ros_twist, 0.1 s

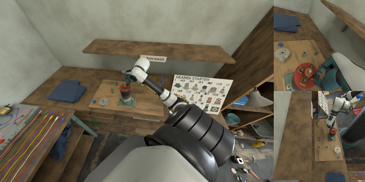R 454 -341 240, 1 17 -99, 99 -17 -2, 2, tips 15 33 125, 16 56 127, 6 45 65, -10 42 58, -21 41 52. Base. Head -43 49. Camera 49 -58 725, 48 -44 -76, -68 -74 0

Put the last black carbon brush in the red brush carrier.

twist: {linear: {x: 0.015, y: 0.012, z: -0.003}, angular: {x: 0.03, y: 0.45, z: -0.14}}
gripper: {position: 0.000}
thumb: {thumb_x: 0.000, thumb_y: 0.000, thumb_z: 0.000}
index: {index_x: 0.000, index_y: 0.000, index_z: 0.000}
middle: {middle_x: 0.000, middle_y: 0.000, middle_z: 0.000}
ring: {ring_x: 0.000, ring_y: 0.000, ring_z: 0.000}
little: {little_x: 0.000, little_y: 0.000, little_z: 0.000}
cmd_vel: {linear: {x: 0.000, y: 0.000}, angular: {z: 0.00}}
head: {pan: 0.00, tilt: 0.00}
